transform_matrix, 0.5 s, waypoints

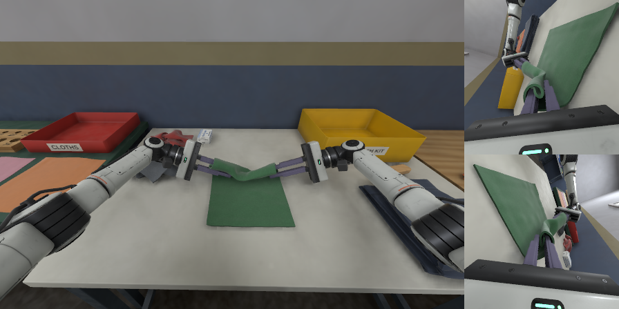R 615 -139 45, 3 93 -35, 50 29 81, 15. L 619 13 45, -2 -93 -35, -48 32 -82, 15. Base. Head 0 36. Camera 158 0 448, 81 0 -58, 0 -100 0
right matrix: -0.866 0.499 0.026 0.615 0.198 0.295 0.935 -0.139 0.459 0.815 -0.354 0.045; gripper: 0.015
left matrix: -0.876 -0.482 -0.018 0.619 -0.156 0.319 -0.935 0.013 0.457 -0.816 -0.354 0.045; gripper: 0.015
base: 0.000 0.000 0.000
head: 0.001 0.621

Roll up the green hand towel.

right matrix: -0.867 0.498 0.024 0.613 0.196 0.295 0.935 -0.215 0.459 0.815 -0.354 0.075
left matrix: -0.875 -0.484 -0.020 0.622 -0.156 0.320 -0.935 0.090 0.458 -0.815 -0.355 0.074
head: 0.000 0.621
